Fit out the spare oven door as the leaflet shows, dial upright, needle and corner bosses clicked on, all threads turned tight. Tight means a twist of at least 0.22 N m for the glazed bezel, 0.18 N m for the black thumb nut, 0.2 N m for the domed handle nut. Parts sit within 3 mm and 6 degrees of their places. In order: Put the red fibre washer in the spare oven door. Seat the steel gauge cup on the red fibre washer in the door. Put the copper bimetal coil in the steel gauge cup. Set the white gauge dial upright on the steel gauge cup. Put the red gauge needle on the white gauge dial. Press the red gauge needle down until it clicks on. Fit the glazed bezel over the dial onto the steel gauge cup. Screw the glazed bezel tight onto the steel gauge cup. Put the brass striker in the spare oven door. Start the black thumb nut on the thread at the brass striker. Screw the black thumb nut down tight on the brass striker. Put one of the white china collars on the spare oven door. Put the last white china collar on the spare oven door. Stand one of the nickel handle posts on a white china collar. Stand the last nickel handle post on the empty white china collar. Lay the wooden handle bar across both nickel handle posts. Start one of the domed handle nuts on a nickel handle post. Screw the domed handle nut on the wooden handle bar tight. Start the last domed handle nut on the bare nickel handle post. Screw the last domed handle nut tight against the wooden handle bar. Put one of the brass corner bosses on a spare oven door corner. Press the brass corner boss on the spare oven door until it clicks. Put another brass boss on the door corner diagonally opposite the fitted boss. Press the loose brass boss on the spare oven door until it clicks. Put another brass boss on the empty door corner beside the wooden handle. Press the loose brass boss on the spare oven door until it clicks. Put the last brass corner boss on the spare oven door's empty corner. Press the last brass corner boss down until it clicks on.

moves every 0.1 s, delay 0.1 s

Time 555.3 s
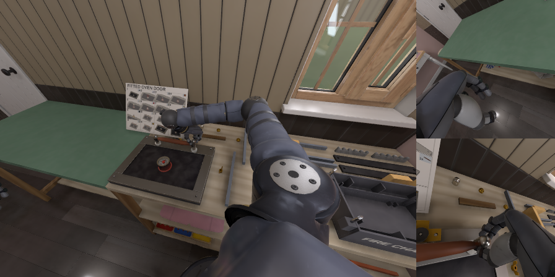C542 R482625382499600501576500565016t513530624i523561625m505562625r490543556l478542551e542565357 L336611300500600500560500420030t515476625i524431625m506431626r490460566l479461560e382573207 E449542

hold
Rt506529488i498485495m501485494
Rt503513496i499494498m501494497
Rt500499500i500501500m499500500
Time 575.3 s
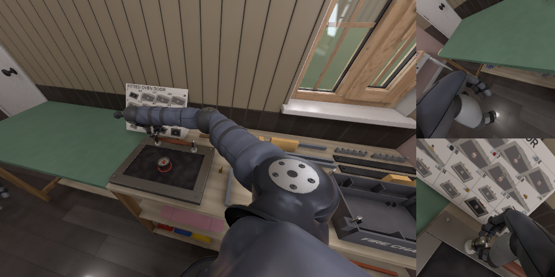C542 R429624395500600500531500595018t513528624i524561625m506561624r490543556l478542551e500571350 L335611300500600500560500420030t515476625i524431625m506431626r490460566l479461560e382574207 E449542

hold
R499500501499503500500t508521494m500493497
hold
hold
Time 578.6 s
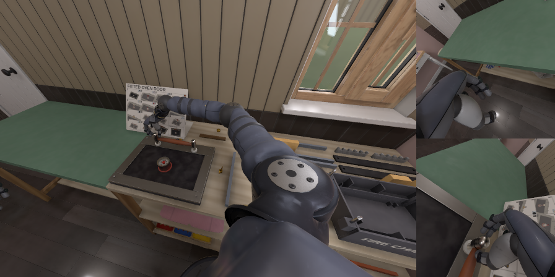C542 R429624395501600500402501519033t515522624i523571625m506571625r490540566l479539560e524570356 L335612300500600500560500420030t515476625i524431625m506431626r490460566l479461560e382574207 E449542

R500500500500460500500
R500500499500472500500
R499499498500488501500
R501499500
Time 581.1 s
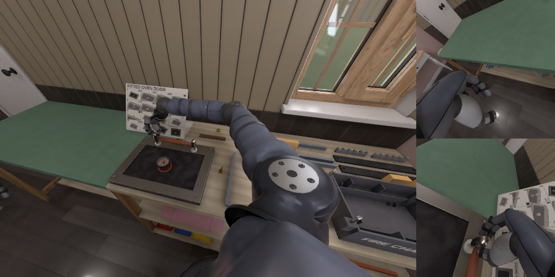C542 R429625395500600500412500548016t513531624i524563625m507562625r491540559l479540553e525569356 L335612300500600500560500420030t515476625i524431625m506431626r490460566l479461560e382574207 E449542

R498500500500544500500
R498500500500547500500l500501499
R498500501500549500500r500501499l500501499
R498500501500550500500
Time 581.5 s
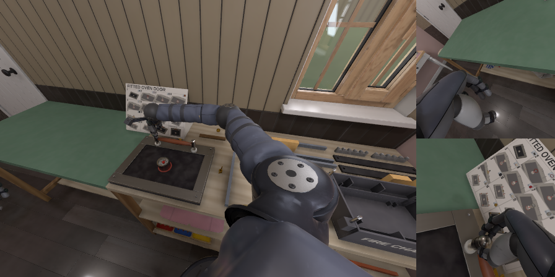C542 R429625395500600500459500591016t513530624i524562625m505560624r490541557l479541552e520571356 L335611300500600500560500420030t515476625i524431625m506431626r490460566l479461560e382574207 E449542

R498500501500550499500
R498500501500549499500t509535484r500502499e449499482
R498500502500548499500
R498500502500545499500
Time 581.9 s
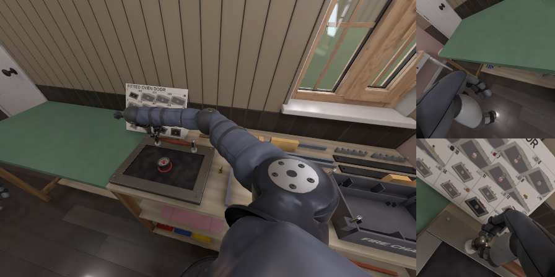C542 R429625395500600500529500596016t512530624i524561625m505560624r490542556l478541551e503572351 L335611300500600500560500420030t515476625i524431625m506431626r490460566l479461560e382574208 E449542

R499500501500530500500
R499500501500512500500
hold
hold
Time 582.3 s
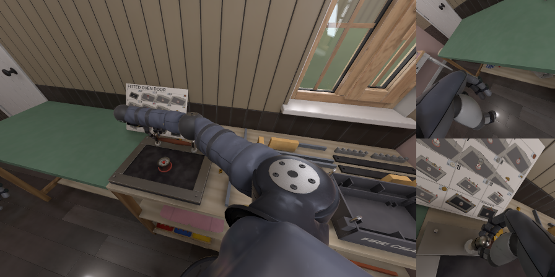C542 R429625395500600501560499580016t511530624i524562625m505561625r490543556l478541551e489572343 L335612300500600500560500420030t515476625i524431625m506431626r490460566l479461560e382574208 E449542

R500501501500500500500t511535484
hold
hold
R499501501i497483493
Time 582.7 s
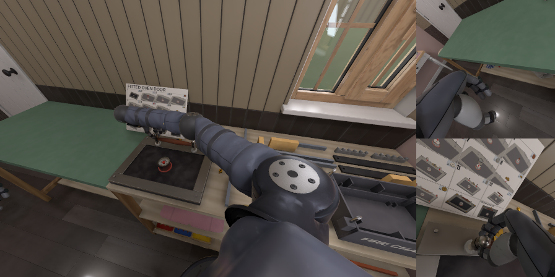C542 R429625395499600502560499580016t512531624i524562625m505561624r490543556l478541551e489572344 L335612300500600500560500420030t515476625i524431625m506431626r490460566l479461560e382574208 E449542

Rt510532486i497485494m501488494
Rt505515496i498493498m501494498
Rt500499500i500501500m499500500
Rt500498500i500502500m499501500
Rt500498500i501503500m499503500
Rt501498500i500504500m500504500
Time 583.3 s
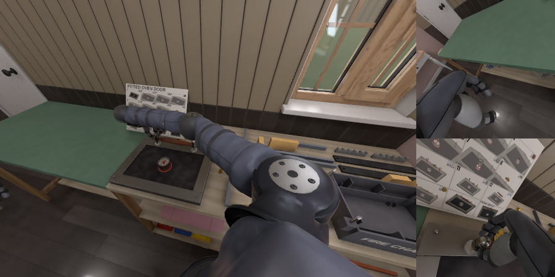C542 R429625395499600502560499580020t511528624i524563625m504562625r490543556l478541551e489572343 L335612300500600500560500420030t515476625i524431625m506431626r490460566l479461560e382574207 E449542

Rt502493500i500507500m501508500r500499502l500499502
R501500499t503494500i500505500m501507500r500498506l500498505
Rt503497500m501504500r500499505l500499504
Ri500501500m501501500
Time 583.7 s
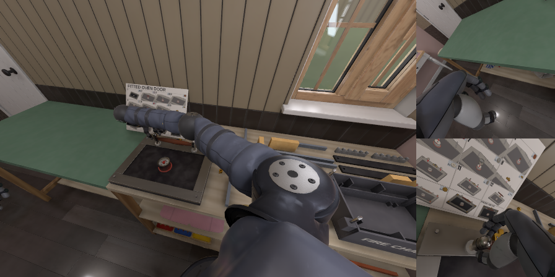C542 R429625395500600501560499580033t513522624i524570625m505570625r490542558l478540553e489572343 L336612300500600500560500420030t515476625i524431625m506431626r490460566l479461560e382574207 E449542

Rt501501500r500498503l500500502
R500500500499485500500r500498504
R500500501499465499500
R501499502500451500500r500500502l501500502
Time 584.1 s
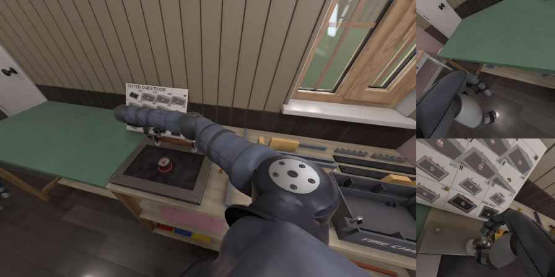C542 R429625395500600500553500585034t515522624i524571625m506571625r490540563l478540557e492572345 L336612300500600500560500420030t515476625i524431625m506431626r490460566l479461560e383574207 E449542

R501499500500446500500r500501501e555498523
R501500499499445500500r500501501
R500500499499445500500l500500501
R500500499500448501500e538498508
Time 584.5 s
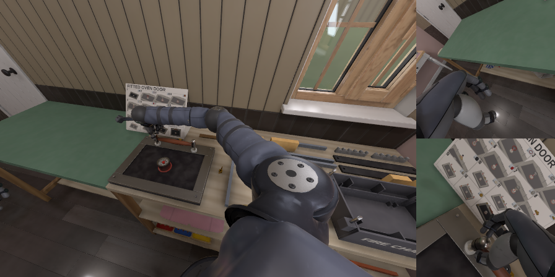C542 R429625395501600501490499600034t515522624i524571625m506571625r490540566l479540558e513572354 L335612299500600500560500420030t515476625i524431625m506431626r490460566l479461560e382574207 E449542

R500499500500453501500e525492506
R500499501499457501500
R500498501499460501500
R500499500499462501500
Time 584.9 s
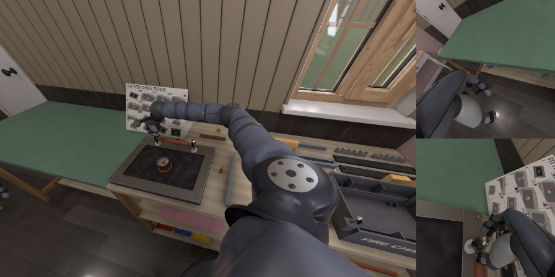C542 R429625395501600501426500567034t515522624i524571625m506571625r490540566l479540559e525570356 L335612299500600500560500420030t515476625i524431625m506431626r490460566l479461560e382574207 E449542

R500500500500462501500
R500500500500461500500
R500500501500461500500
R499500500500467500500
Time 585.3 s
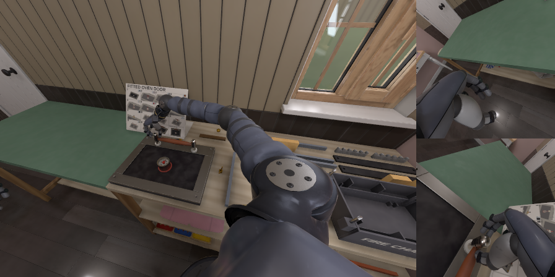C542 R429625395501600500400501509034t515522624i524571625m506571625r490540566l479540559e521573355 L335612300500600500560500420030t515476625i524431625m506431626r490460566l479461560e382574207 E449542

R499500499500481500500
R500499499
hold
hold
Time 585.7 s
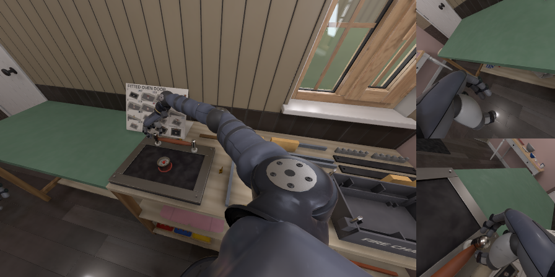C542 R429625395500600500402500478034t515522624i524571625m506571625r490540566l479540559e512573353 L336612300500600500560500420030t515476625i524431625m506431626r490460566l479461560e382574207 E449542

hold
Rt500502500i500499500m500498500
Rt500505500i500496500m500496500
Rm500496500
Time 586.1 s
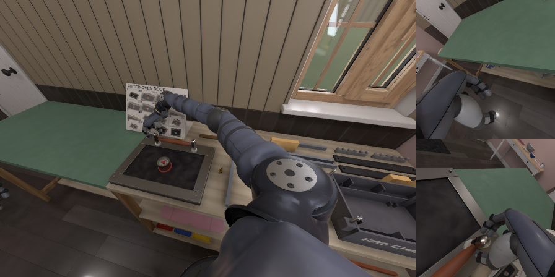C542 R429625395500600500402500479034t515522624i524571625m506571625r490540566l479540559e512573353 L336612299500600500560500420030t515476625i524431625m506431626r490460566l479461560e382574207 E449542

Rt500504500i500496500m500496500
Rt500504500i500496500m500496500
Rt500504500i500496500m500496500
Rt500499500i500496500m500496500
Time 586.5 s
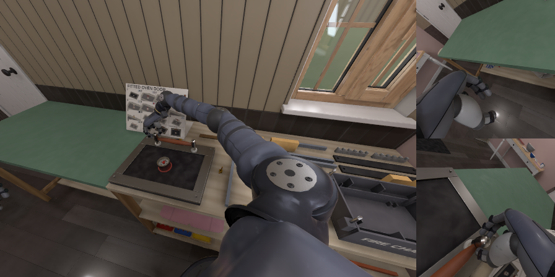C542 R429625395500600500402501479023t515527624i524566625m506565625r490540566l479540559e512573353 L336612300500600500560500420030t515476625i524431625m506431626r490460566l479461560e382574207 E449542

Ri500501500m500496500
Rt500504499i499499500m500499500
Rt502519495i498492498m500493497r500500498l500500499
Rt503528490i498487496m500489494r500500497l500500497
Rt503526491l501500497
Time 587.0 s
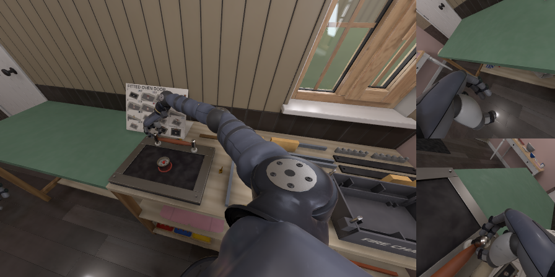C542 R429625395500600500402501479020t515528624i524564625m506562625r490540566l479540559e512573353 L336612300500600500560500420030t515476625i524431625m506431626r490460566l479461560e382574207 E449542

R500500500500501501500i498487496m499488495r500500497
R500499500500513500500r500500497l501501498
R500499500500529500500l500500498e529497508
R500500500501537500500r500500497l500500498
